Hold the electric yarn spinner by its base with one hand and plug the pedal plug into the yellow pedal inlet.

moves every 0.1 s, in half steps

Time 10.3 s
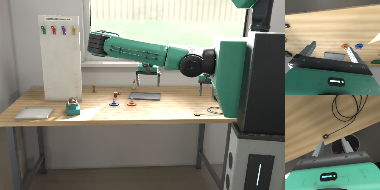C517 R600625636500600500596500471060e689575609 L512608630505595530402500518110e456537538

R476528488500600502495 L526524503509500497500
R476528488500598502500 L530520501511502498500
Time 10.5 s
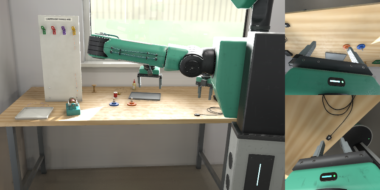C517 R597628635500600500578500438055e686578609 L515611630506594533402500518110e455540539

R476528488500598500500 L534520502510502500500
R478532488500592500500 L534520502510502500500
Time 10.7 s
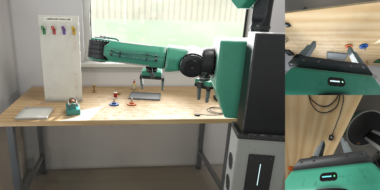C517 R594632634500600500551500414055e683582608 L519614630507593536402500519110e455544541

R477534490500580502500 L534518502511502498500
R483536493500562502500 L532516502509502497500
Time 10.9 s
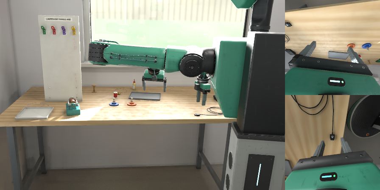C517 R592636633500600499525500403055e681586607 L522616631508591540402500519110e455548542

R491536492500542500500 L531514499506502499500
R497532495500524500500 L522512500506500499500
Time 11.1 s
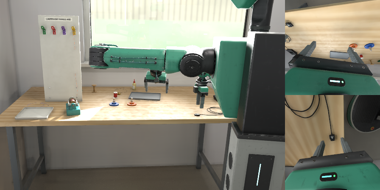C517 R591640633500600499512499401055e679589605 L525617631509591542402500520110e455552543

R500524498 L514506500
R500514498 L509502497
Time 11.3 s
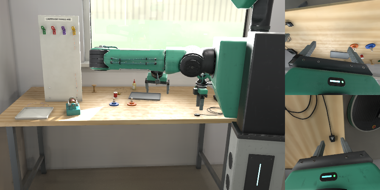C517 R591642633500600499510499400055e679591605 L526618631509590543402500519110e455554544

hold
hold
